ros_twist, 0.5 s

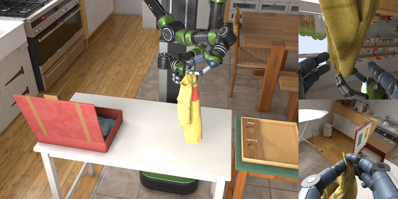R 588 155 531, 40 -82 -41, -77 -55 34, 0, tips 0 -7 145, 12 5 147, -12 7 147. L 506 137 436, 93 37 3, -37 93 0, 66, tips 0 42 145, 12 -41 146, -12 -41 146. Base. Camera 1862 276 1232, -81 -20 -56, -23 97 -1

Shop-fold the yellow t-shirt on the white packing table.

right_twist: {linear: {x: 0.000, y: 0.000, z: 0.000}, angular: {x: 0.00, y: 0.00, z: 0.00}}
right_gripper: {position: 0.000}
right_thumb: {thumb_x: 0.000, thumb_y: 0.000, thumb_z: 0.000}
right_index: {index_x: 0.000, index_y: 0.000, index_z: 0.000}
right_middle: {middle_x: 0.000, middle_y: 0.000, middle_z: 0.000}
left_twist: {linear: {x: 0.017, y: 0.005, z: 0.003}, angular: {x: 0.00, y: 0.00, z: -0.01}}
left_gripper: {position: 0.055}
left_thumb: {thumb_x: 0.000, thumb_y: -0.009, thumb_z: 0.000}
left_index: {index_x: 0.000, index_y: 0.010, index_z: 0.000}
left_middle: {middle_x: 0.000, middle_y: 0.009, middle_z: 0.000}
cmd_vel: {linear: {x: 0.000, y: 0.000}, angular: {z: 0.000}}
